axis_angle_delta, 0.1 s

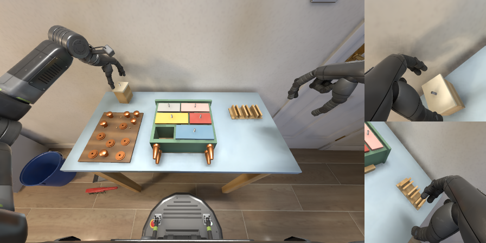R 381 -344 229, 0 0 -100, 94 33 0, 55, tips 15 12 125, 24 81 125, 6 82 125, -10 40 66, -22 39 59. L 644 311 125, 0 0 -100, -99 12 0, 88, tips 15 4 124, 24 -99 126, 6 -98 125, -10 -40 66, -21 -39 59. Base. Head 0 46. Camera 133 0 469, 60 0 -80, 0 -100 0

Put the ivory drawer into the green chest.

right position: 0.0 0.0 0.0; gripper: 5.5; thumb: 0.0 -0.1 0.0; index: 0.0 0.0 0.0; middle: 0.0 0.0 0.0; ring: 0.0 0.0 0.0; little: 0.0 0.1 0.0
left position: 0.0 0.0 -1.5; rotation: -0.99 0.13 0.00 0.5; thumb: 0.0 0.0 0.0; index: 0.0 0.0 0.0; middle: 0.0 0.0 0.0; ring: 0.0 0.0 0.0; little: 0.0 0.0 0.0
base: 0.0 0.0 0.0
